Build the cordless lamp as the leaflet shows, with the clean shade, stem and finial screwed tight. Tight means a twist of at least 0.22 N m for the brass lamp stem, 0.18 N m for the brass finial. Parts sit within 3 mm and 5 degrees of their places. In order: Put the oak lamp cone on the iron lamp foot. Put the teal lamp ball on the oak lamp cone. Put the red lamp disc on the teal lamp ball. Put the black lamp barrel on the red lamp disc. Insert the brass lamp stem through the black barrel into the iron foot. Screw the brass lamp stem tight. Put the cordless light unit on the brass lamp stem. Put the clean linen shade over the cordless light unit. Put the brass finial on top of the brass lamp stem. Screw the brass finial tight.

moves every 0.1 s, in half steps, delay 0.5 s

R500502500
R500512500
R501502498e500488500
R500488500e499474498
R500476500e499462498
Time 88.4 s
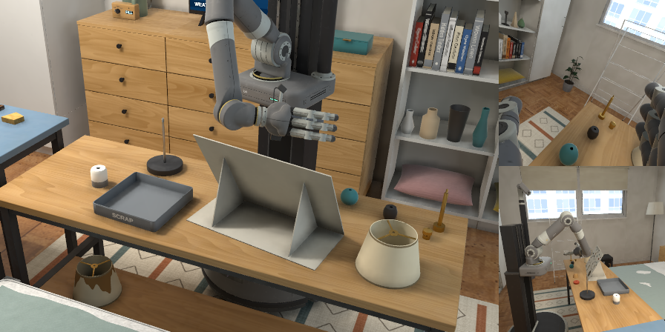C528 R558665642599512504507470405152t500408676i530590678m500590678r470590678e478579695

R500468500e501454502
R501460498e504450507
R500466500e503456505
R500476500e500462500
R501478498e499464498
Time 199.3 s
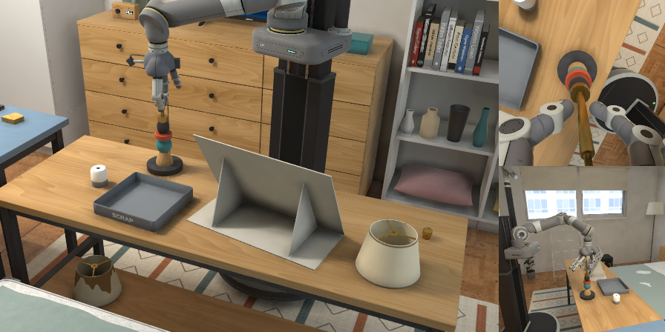C528 R432669683501600506497494600020t500477676i530625657m500520678r470621661e525581676

R499502498500392500500
R496502499500392500500e492412556
R497500497500390500500
R497500497500390500500
R496500499500392500500e476424568
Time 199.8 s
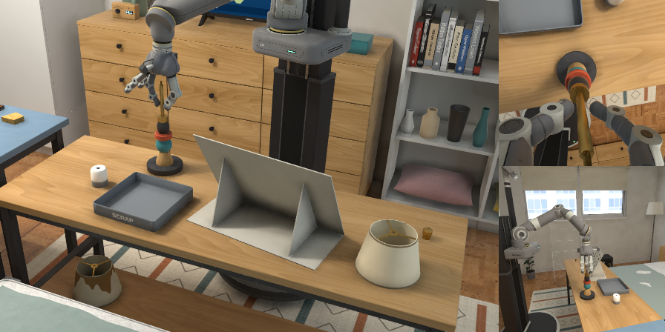C528 R432669683494600503412493547020t500477676i530625657m500520678r470625657e523564682

R496502499500392500500
R497502497500392500500
R495500496500390500500e472442567
R494500498500390500500
R495502496500392500500
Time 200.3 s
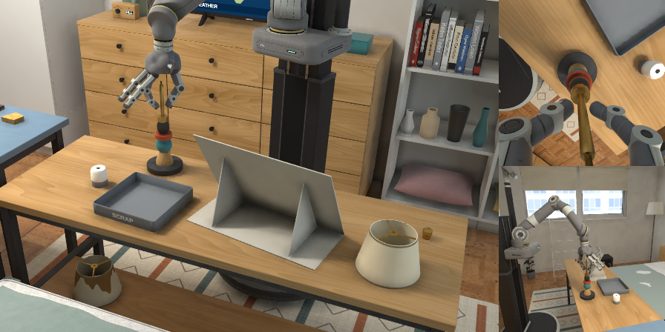C528 R432669683495600496416493446020t500477676i530625657m500520678r470625657e514548694

R495502496500392500500e480460557
R495502496500392500500
R497502497500392500500
R496502499501392498500e486468550
R495502496501396498500t500503500m500497500
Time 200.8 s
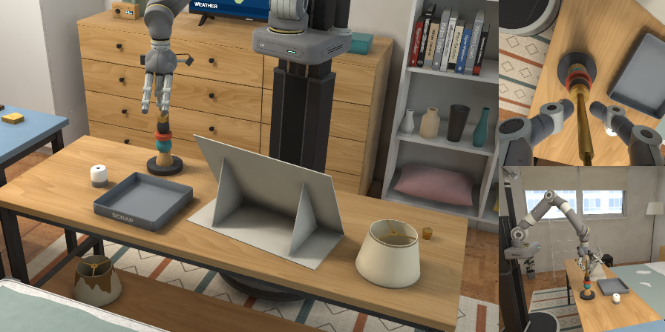C528 R432669683500600493506493400020t500477676i530625657m500520678r470625657e502539706

R497504497500434500500t500504500m500495500
R497502497500478500500t500504500m500495500
Rt500504500m500495500
Rt500504500m500495500
Rt500499500m500495500
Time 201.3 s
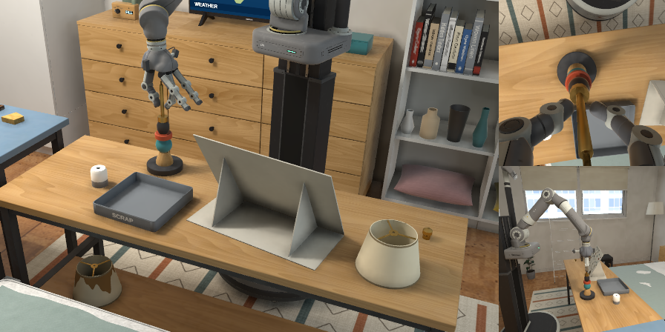C528 R432668683506600497589493456020t500477676i530625657m500520678r470625657e492537714

R497504497500500500500t500502499m500496498
Rt500508497i500495504m500488495r500495504
Rt500514494i500493506m500481490r500493506
Rt500515494i500493506m500478490r500493506
R497502497500506500500i500492506m500478489r500492506
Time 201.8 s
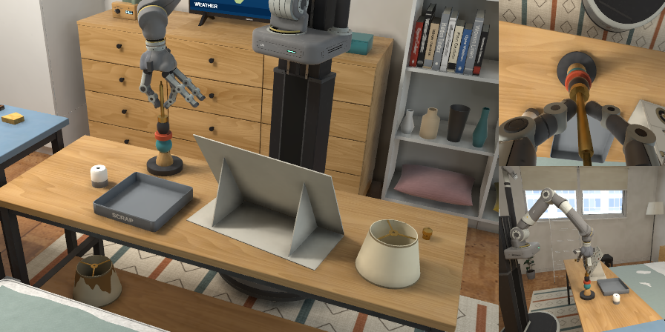C528 R432668683507600498596493474009t500481676i530625657m500514679r470625657e489537716

R498502499500542500500i500492506m500478490r500492506
R498502499500586500500i500492506r500492506e544470506
R499502498500606500500i500492505r500492505
R499502498500610500500i500492505r500492505
R498502499500612500500t500514494i500493504r500493504e555476495
R498502499500610500500i500493504r500493504
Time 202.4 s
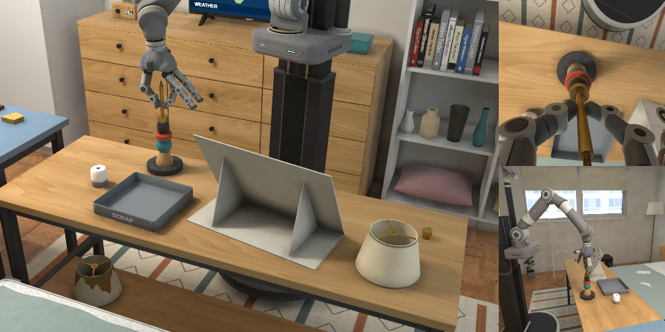C528 R432669683506600498596493473006t500483675i530617664m500512677r470617664e489538716

R499502498500610500500
R499502498500610500500i500495502r500495502e561488482
R499502498501610498500
R499502498502610501500i500497501r500497501
R499502498502608501500i500497501r500497501e568506474
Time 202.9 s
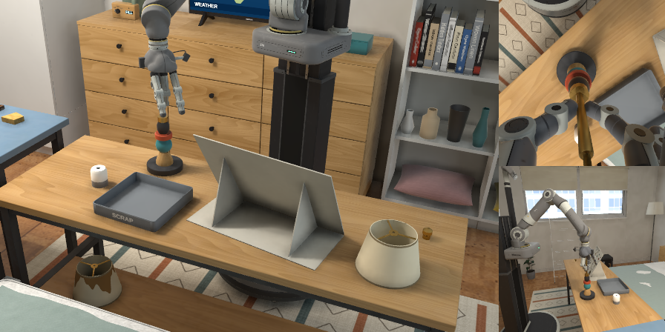C528 R432669683502600493533493406006t500483675i530605672m500512678r470605672e497538710

R499502498500608500500
R499502498500610500500
R499502498500610500500e563526470
R499502496502610501500
R499502496502610501500
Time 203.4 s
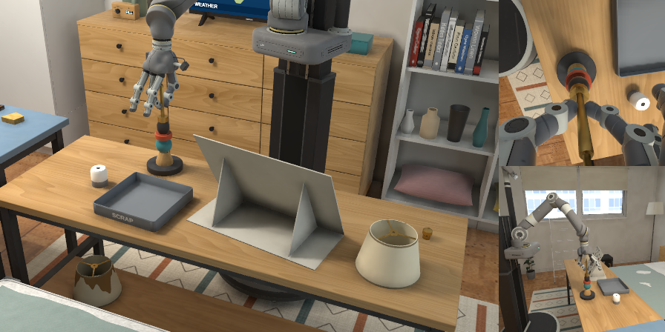C528 R432669683495600495434493425006t500483675i530597675m500512678r470597675e509544699

R497502497500610500500e543536475
R497502497500610500500
R497502497500608500500
R497502497500608500500e525536484
R497502497500610500500
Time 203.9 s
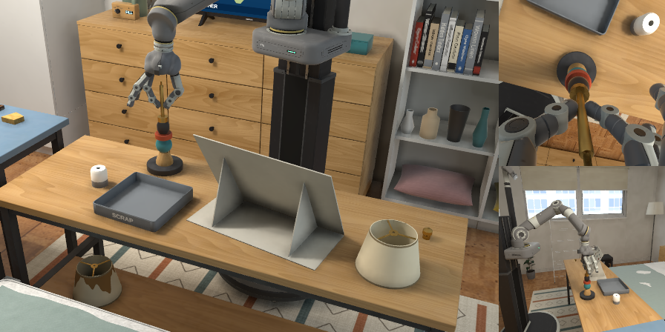C528 R432669683493600502403493521006t500483675i530595676m500513678r470595676e521558686

R497502497500610500500
R497502497500610500500e513532491
R497502497500610500500
R497502497500610500500
R496502499500604500500e514528494
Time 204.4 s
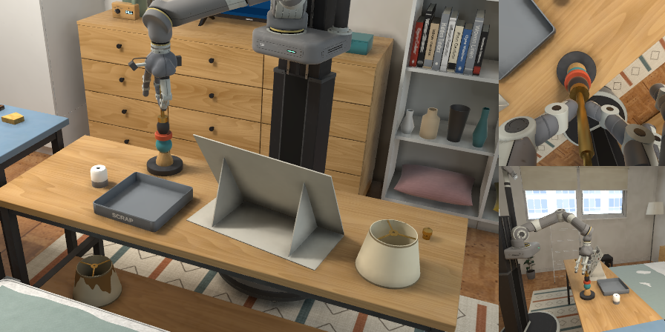C528 R432669683498600507471493595006t500483675i530595676m500512678r470595676e525575677

R497502497500566500500
R497502497500524500500
hold
hold
R497502497500498500500t500511496m500482492
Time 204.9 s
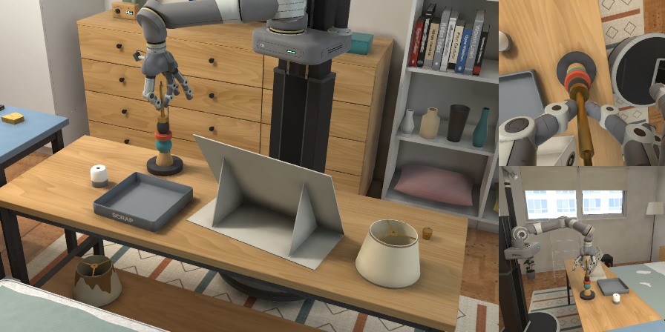C528 R432669683505600505569493572006t500483675i530595676m500512678r470595676e524590674

Rt500504498m500493497
Rt500499500m500501500
Rt500498500m500502500
Rt500497500m500503500
Rt500496500m500503500
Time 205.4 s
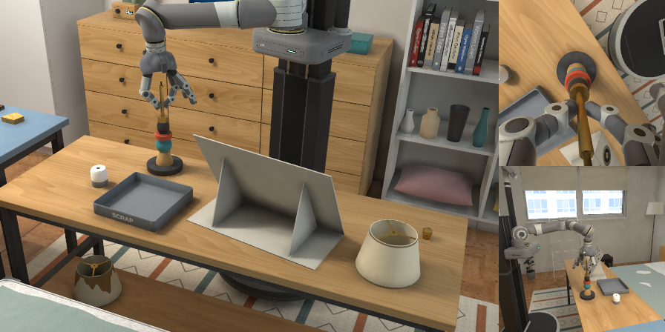C528 R432669683506600503588493548006t500483675i530595676m500512678r470595676e523595673

Rm500503500
Rt500499500i500512494m500504500r500512494
Rt500499500i500517491r500517491
Ri500517490r500517490
R497502497500494500500i500516489r500516489
R497502497500458500500i500513490r500513490
R497502497500418500500i500509493r500509493
R499502498500398500500i500505496r500505496e528432510
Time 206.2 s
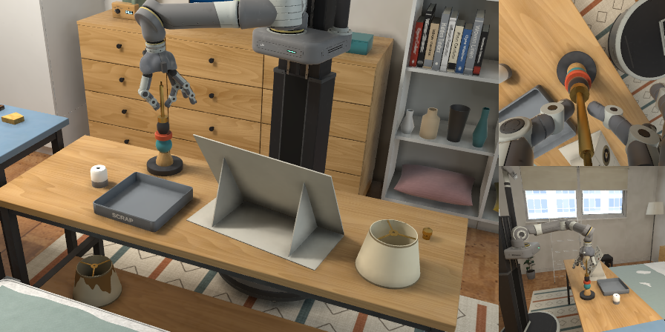C528 R432669683506600503587493548017t500478675i530598675m500518678r470598675e523595673

R499502498500392500500
R499502498502392501500i500501499r500501499
R496502499501394502500e530426519
R496502499500394500500
R499502498500394500500
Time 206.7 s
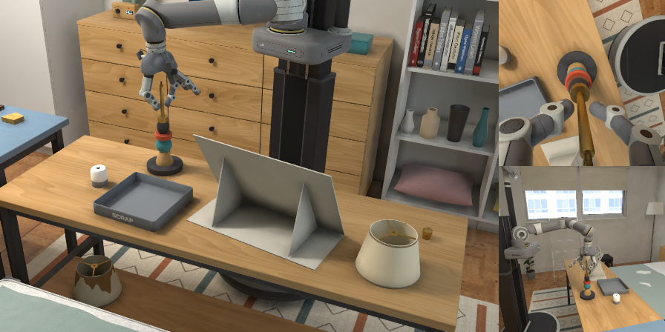C528 R432669683505600505567493574019t500478675i530622659m500520678r470622659e523590674

R497502497500394500500e520416531
R499502498500394500500
R499502498499394502500
R496500499499394502500e503412549
R496500499502394501500
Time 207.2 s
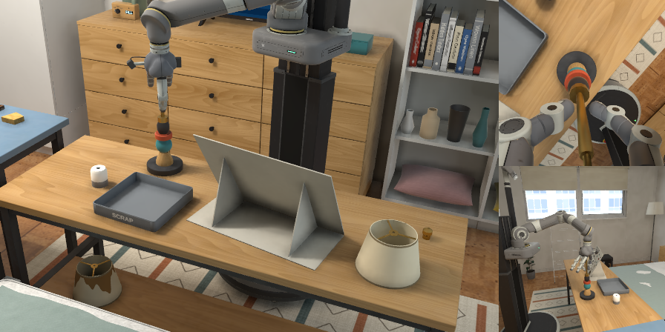C528 R432669683499600506470493595019t500478675i530624657m500520678r470624657e525575678

R497502497502394501500
R496502499500394500500
R496500499500394500500e477420566
R497500497500394500500
R497502497500394500500
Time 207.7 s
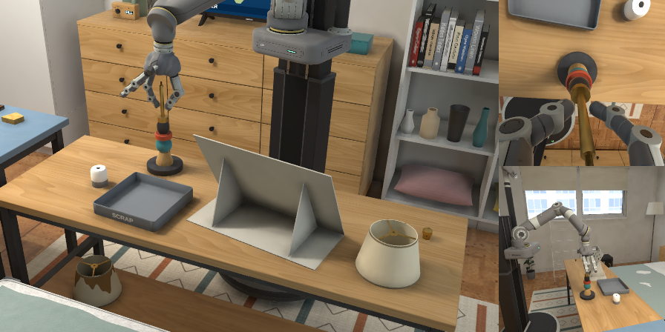C528 R432669683494600501403493523019t500478675i530625657m500520678r470625657e521558686

R494500498500394500500e472442567
R494500498500394500500
R497502497500394500500
R495502496500398500500t500503500m500496500e480458557
R494502498500434500500t500504500m500495500
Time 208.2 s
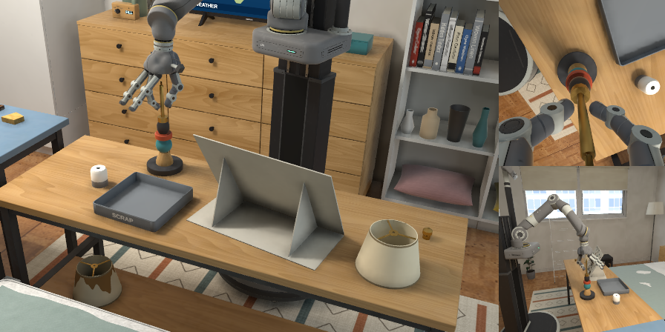C528 R432669683495600495430493429019t500478675i530625657m500520678r470625657e510544698

Rm500495500
Rt500504500m500495500
R497502497t500504500m500495500
Rt500499500m500498500
Rt500504498i500498502m500492496r500498502
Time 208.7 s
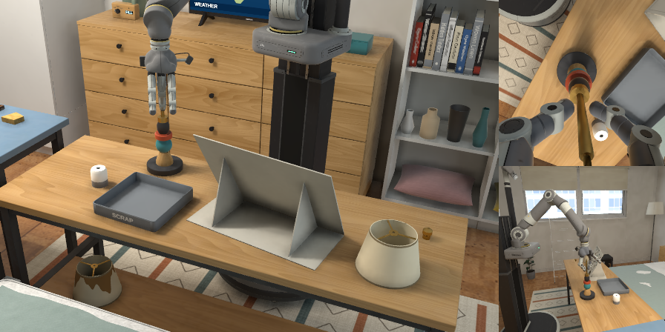C528 R432669683501600493524493403018t500478675i530625657m500519678r470625657e499538708

Rt500510496i500493506m500484492r500493506
R496502499500504500500t500515494i500493506m500478489r500493506
R496502499500542500500i500492506r500492506
R498502499500588500500t500514494i500492506m500478490r500492506
R499502498500608500500i500492506r500492506e560486486
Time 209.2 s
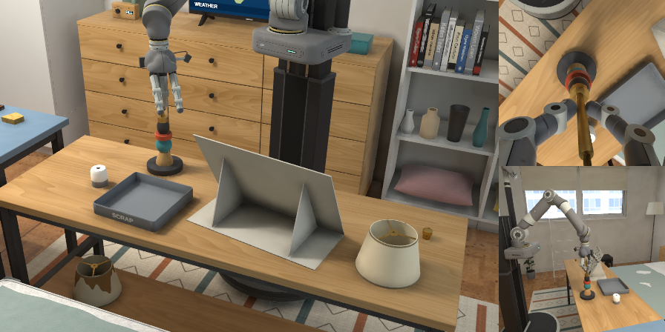C528 R432669683502600493534493406009t500481676i530625657m500514679r470624657e498538709

R499502498500612500500i500492505r500492505
R499502498500612500500i500492505r500492505
R499502498500612500500i500492505r500492505e565504475
R499502498501610498500i500492505r500492505
R499502498502610501500
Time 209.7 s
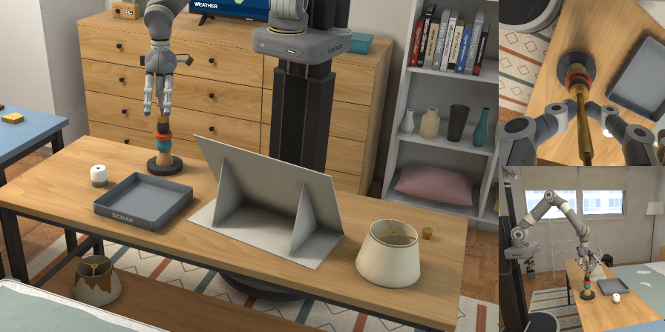C528 R432669683499600493490493401006t500483675i530614666m500512678r470614666e501539707

R499502498502612501500e565526469
R499502498500612500500
R497502497500612500500e552534471
R497502497500612500500
R499502498500610500500
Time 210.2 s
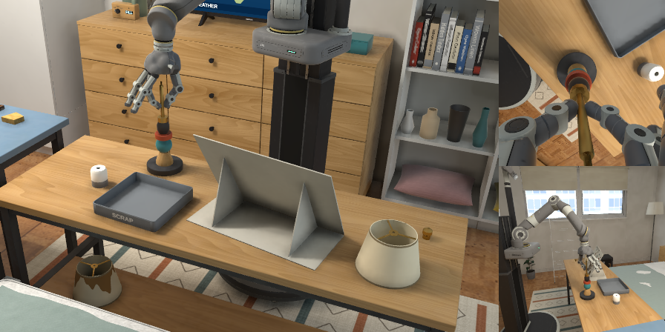C528 R432669683494600497408493462006t500483675i530601674m500513678r470601674e514548694

R499502498500610500500e535538481
R497502497501612498500
R497500497501612498500
R497502497500610500500e520536487
R497502497500610500500
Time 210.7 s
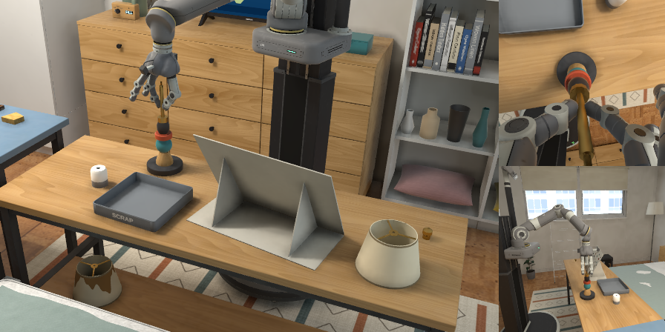C528 R432669683494600504423493563006t500483675i530600675m500513678r470599675e524564682

R497500497500612500500
R497502497500610500500e515534492
R497502497500592500500
R497500497500570500500
R497502497500540500500
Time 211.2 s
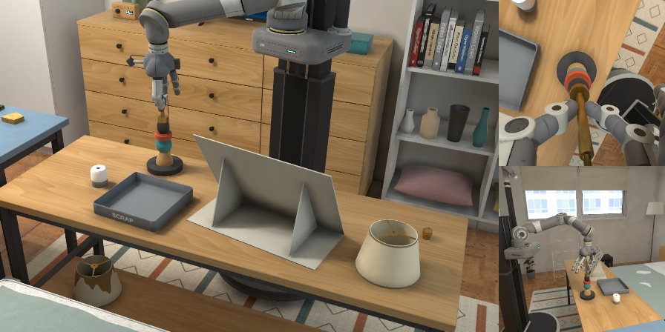C528 R432669683501600507519493598006t500483675i530600675m500513678r470599675e525581676

hold
hold
Rt500511496m500482492
R497500497500500500500t500504498m500493497
Rt500499500m500501500
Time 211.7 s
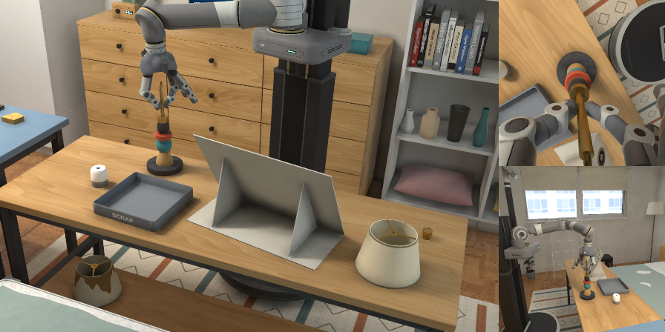C528 R432669683506600503586493550006t500483675i530600675m500512678r470599675e523594673

Rt500498500m500502500
Rt500497500m500503500
Rt500496500m500503500
hold
Rt500499500i500510494m500504500r500510494
Rt500499500i500515491r500515491
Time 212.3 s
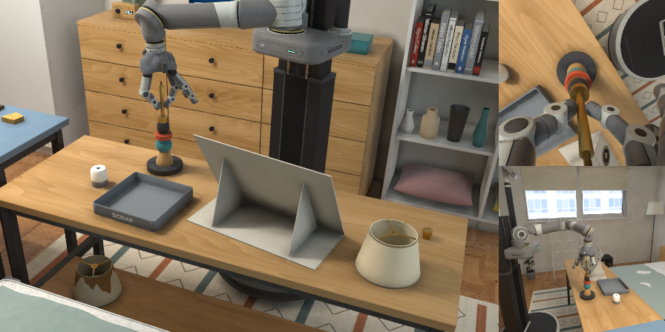C528 R432669683506600503587493549009t500482675i530600675m500514678r470599675e523595673

Ri500515490r500515490
R497504497500498500500t500497500i500511492m500504500r500511492
R497504497500486500500t500488500m500512500
R497502497500468500500t500487500i500507495m500513500r500507494
R499502498500450500500r500505496
R499502498499436502500i500505495r500505496
R497502497499420502500i500506495r500505496e529444508
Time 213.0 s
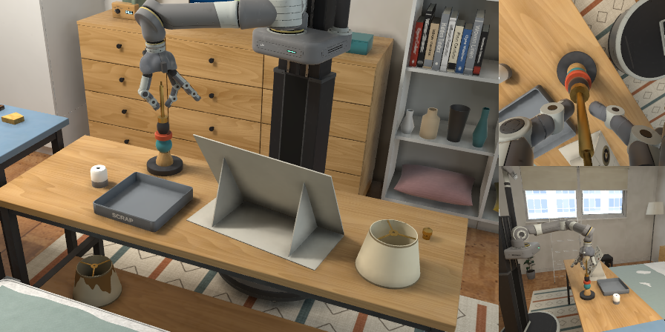C528 R432669683506600503587493549018t500478675i530614666m500520678r470614666e523595673

R499502498500410500500r500505496
R496502499500406500500r500505496
R496502499498402501500e526426518
R498502499498402501500
R499502498499404504500
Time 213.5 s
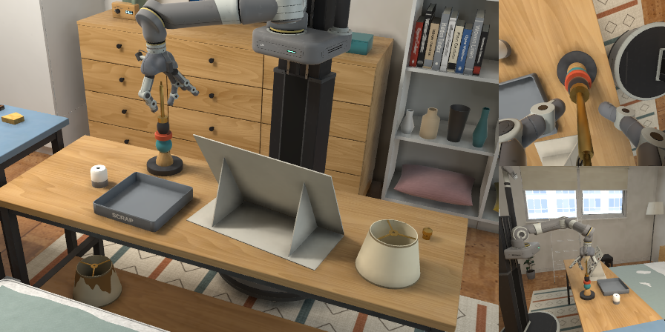C528 R432669683504600504564494577044t500465676i530620661m500533678r470619662e524589674

R499502498492414514500
R502504501482426526500e557416533
R503504503477442529500
R501510502476460524500
R497514503476470520500
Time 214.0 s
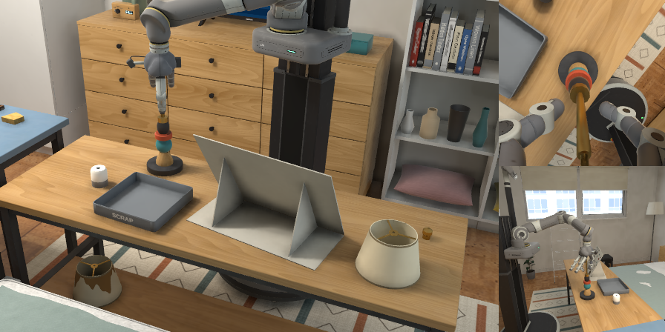C528 R432669683499600504478496597046t500465676i530625657m500534678r470624657e525576677

R499514504476472518500e486420550
R499514504476472518500e474430547
R496518505475470516500e460452538
R495524503474470511500
R493524502474470509500
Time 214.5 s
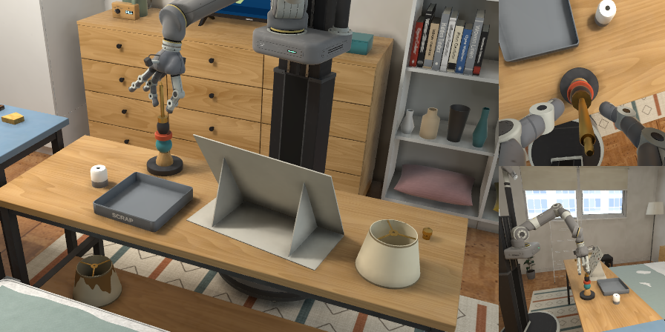C528 R433670683482597483424497565046t500465676i530625657m500534678r470625657e529560684

R493522502474466509500
R493526502477454506500
R489530501483444501500
R487524501490448497500e404494552
R490512499497460497500e439484545
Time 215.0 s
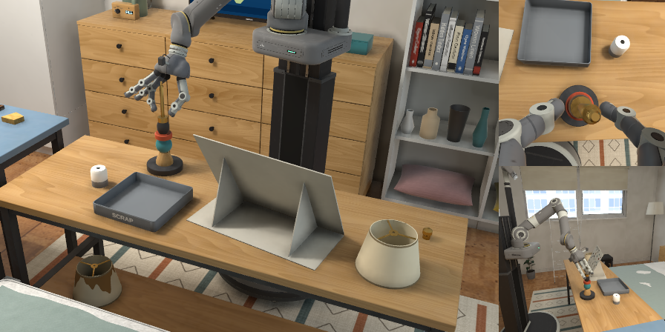C528 R433675684477587456409497541046t500465676i530625657m500534678r470625657e517552690

R496504499499478498500e472480532
hold
R496504499
hold
hold
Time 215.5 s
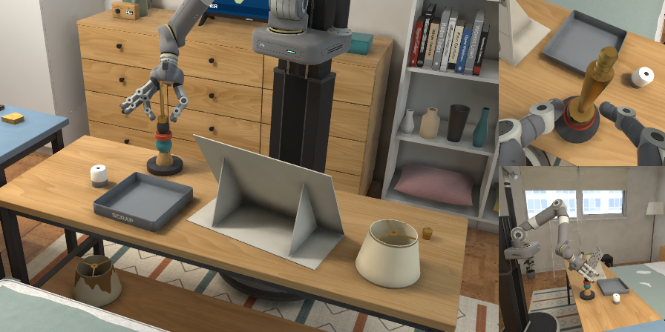C528 R432681684498577436400496499046t500465676i530625657m500534678r470625657e491557697

hold
hold
R498506499
hold
hold
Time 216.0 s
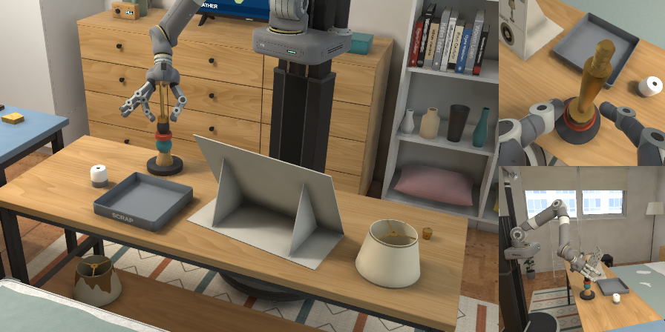C528 R432681684505576436401497489046t500465676i530625657m500534678r470625657e487558699

hold
Rt500508500m500491500
Rt500511500m500488500
Rt500511500m500488500
Rt500510501m500499500
Rt500508497i500498502m500484494r500497503
R497504497t500518492i500495505m500467485r500493506
Rt500526487i500491507m500455476r500493506
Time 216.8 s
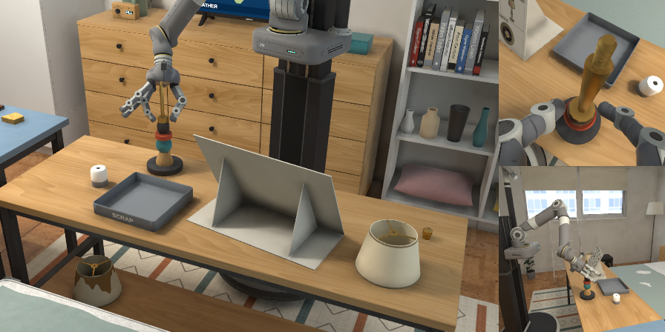C528 R432681685505576436401497489038t500468676i530625657m500529678r470625657e487558699

Ri500492507m500457478r500492506
R499502498502512501500t500528488i500492506m500456478r500492506
R501502498502532501500t500527488i500492506r500492506
R502502499499546502500i500492505r500492505
R503502497499552502500i500492505r500492505
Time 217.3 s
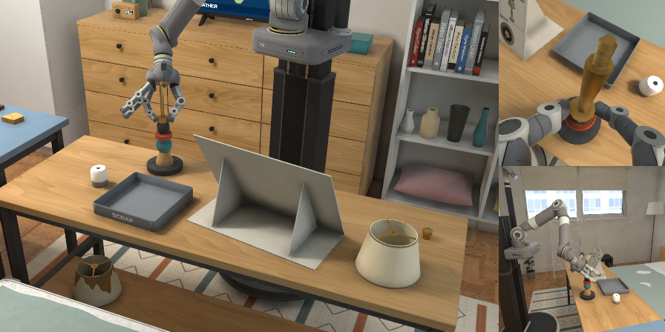C528 R432682684505576436401497489027t500474676i530621660m500524678r470620661e487558699

R503502497500554500500i500494504m500456477r500493504
R503502497500554500500i500493504r500492504
R501502496502554501500
R501502496502554501500i500498501r500494503
R501502496500552500500i500498501r500494503
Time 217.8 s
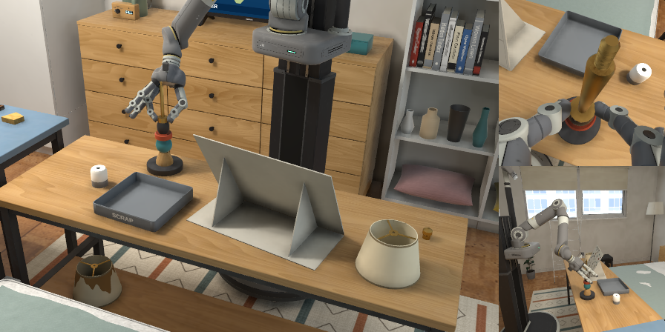C528 R432682684488576437401497515025t500475675i530608670m500524678r470608670e494557696

R501502496500550500500
R501502496500546500500
R501502496500542500500
R499502498500538500500
R501502498500534500500e563486506
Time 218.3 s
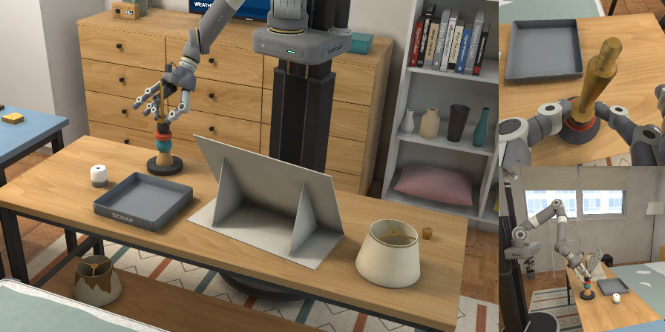C528 R433682684459577450420497560025t500476674i530601674m500524678r470598675e514555689

R499500498500524500500e555490505
R499500498502512501500
hold
hold
Rt500519493i500499500m500465484
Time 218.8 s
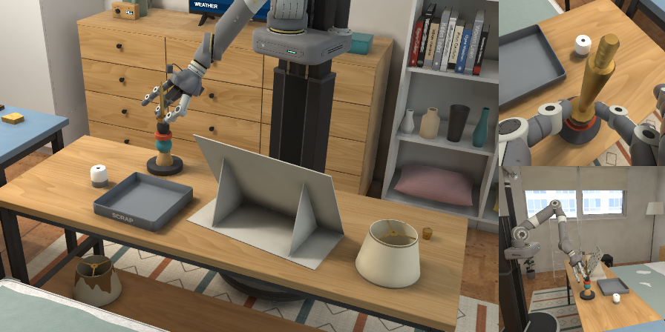C528 R434682684444576469449497586024t500476674i530599675m500523678r470595677e529555687

Rt500507498m500487496
Rt500499500i500501500m500501500
R498502499t500498500i500501500m500502500
Rt500497500m500503500
Rt500497500m500503500
Rt500492500i500512493m500507499r500515492
Rt500491501i500518488m500505499r500522487
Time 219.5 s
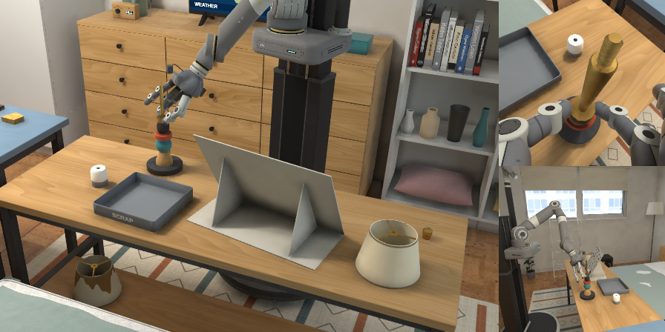C528 R434681684441576474455496589026t500475674i530598675m500524679r470595677e534556686

Rt500495501i500517488r500522486
Rt500499501i500513490r500515489
R497500497t500496501i500509493m500505500r500509493
R493478496500496500500t500488500m500513500r500506495e523468521
R486454492501492498500t500488500i500502498e519446535
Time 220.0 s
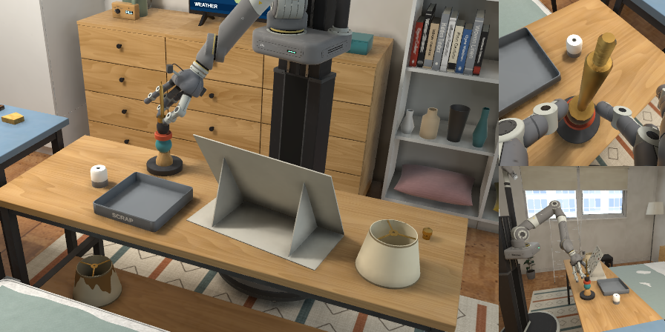C528 R434681684441576474456497590038t500468675i530606671m500530679r470603673e534556686

R467440478501484498500e488424555
R445436468501478498500t500495500i500502498m500504500
R428442461501472498500i500503497
R420448454501470498500i500504496
R413462448501468498500
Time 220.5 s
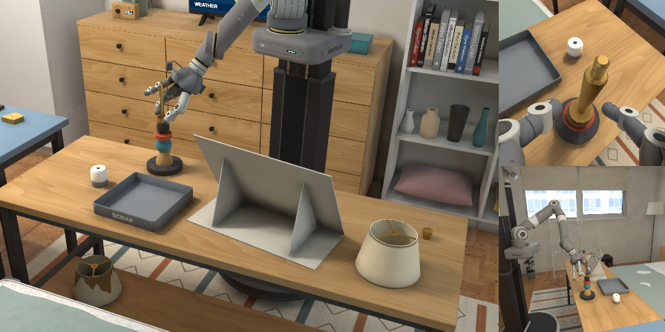C528 R433678684442576473454496589057t500459676i530623659m500540678r470623658e535554687

R407476446501466498500
R405498446501464498500
R409518447498464499500
R418544452498464499500
R427564458501464498500
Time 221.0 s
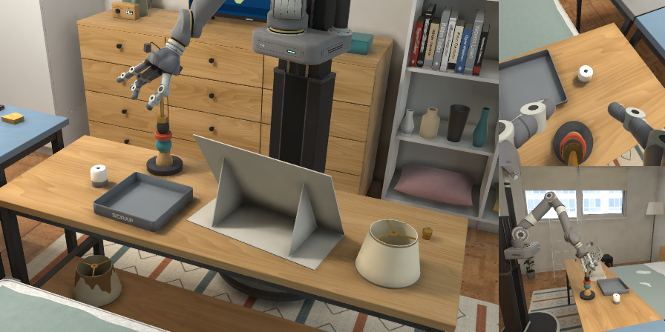C528 R417661673450577460435497576070t500453676i530622660m500545678r470624657e518540700

R441582466500466500500e416552516
R454592472498468499500
R466592480498470499500
R477588485500474500500
R484580489500478500500
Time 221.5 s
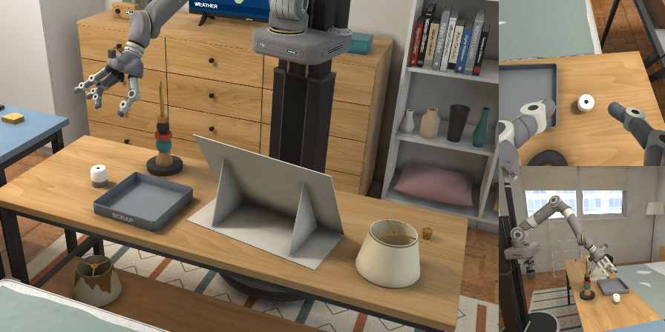C528 R394666660467578447413497549070t500452676i530622660m500546678r470624657e492551701

R488572492498482501500
R491562495498488501500
R495552496500490500500
R495544496500492500500
R495538496500492500500
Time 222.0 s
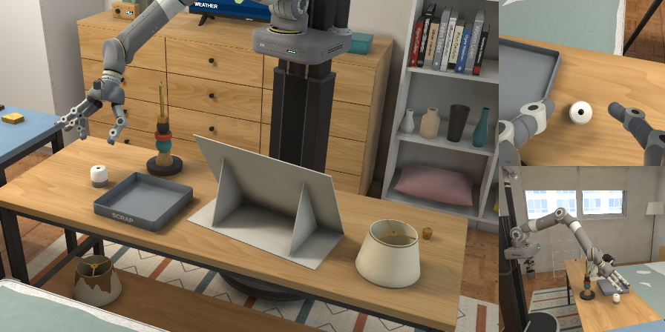C528 R385689655484579441403498523070t500452676i530622660m500546678r470624657e471574702

R495524496
R495510496
hold
hold
R494524498t500501500i500503497m500499500e504480499
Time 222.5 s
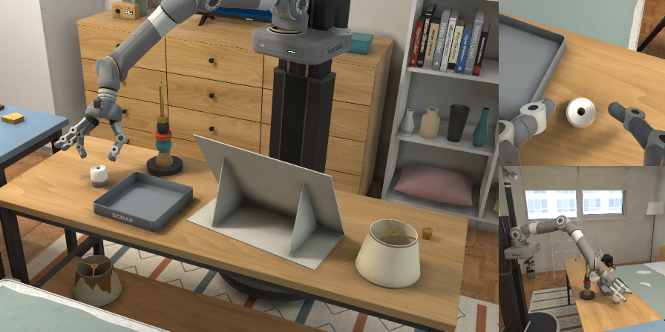C528 R384703654491579439401497511070t500452676i530622660m500546678r470624657e463588705

R494544498t500506500i500502498m500491499r500499501
R494556498t500502500i500503497m500497500r500500499
R492554498t500508499i500502498m500489498r500499501
R494546498t500499500i500505496m500502500r500501499
R494534498r500504497
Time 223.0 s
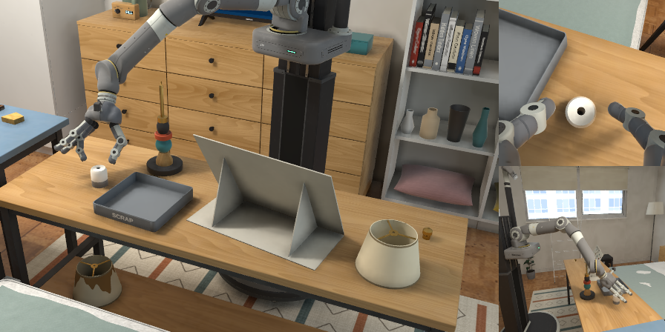C528 R384705654492579439401497510070t500452676i530622660m500546678r470624657e462591705

R494520498i500504496m500506501r500503497
Ri500501499r500501499
hold
hold
Rt500509500m500491500
